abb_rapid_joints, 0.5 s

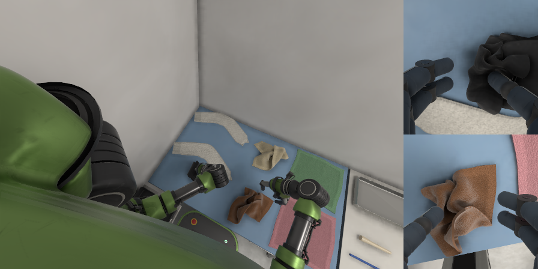R joints 2 -13 113 40 -92 103, 389 -160 932, 0 0 -100, -17 -98 0, 58, tips 0 -38 145, 12 37 146, -12 37 146. L joints -32 -16 100 -39 -96 -74, 327 146 843, 0 1 -100, 28 96 1, 37, tips 0 27 146, 12 -26 146, -12 -26 147. Torso joints 767. Base. Head 29 60. Camera 90 32 1757, 44 24 -86, 48 -88 0
T_ROB_R: MoveAbsJ [1.7,-13.1,112.8,39.5,-92.2,102.6], vmax, fine, tool0;
T_ROB_R: g_MoveTo 57.6;
T_ROB_R: Set_thumb [0.0,-38.1,145.4];
T_ROB_R: Set_index [11.5,36.6,146.4];
T_ROB_R: Set_middle [-11.5,36.6,146.2];
T_ROB_L: MoveAbsJ [-32.4,-16.2,100.2,-38.6,-95.8,-73.6], vmax, fine, tool0;
T_ROB_L: g_MoveTo 36.6;
T_ROB_L: Set_thumb [0.0,27.5,145.5];
T_ROB_L: Set_index [11.5,-26.4,146.5];
T_ROB_L: Set_middle [-11.5,-26.1,146.7];
Set_torso [767.4];
Set_base [0.0,0.0,0.0];
Set_head [28.7,59.7];

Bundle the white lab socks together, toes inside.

T_ROB_R: g_MoveTo 58.4;
T_ROB_R: Set_thumb [0.0,-38.4,145.4];
T_ROB_R: Set_index [11.5,37.3,146.3];
T_ROB_R: Set_middle [-11.5,37.4,146.1];
T_ROB_L: MoveAbsJ [-31.6,-17.0,105.8,-38.7,-100.7,-75.2], vmax, fine, tool0;
T_ROB_L: g_MoveTo 36.2;
T_ROB_L: Set_thumb [0.0,27.3,145.5];
T_ROB_L: Set_index [11.5,-26.6,146.5];
T_ROB_L: Set_middle [-11.5,-26.5,146.9];
Set_base [0.1,0.0,0.0];
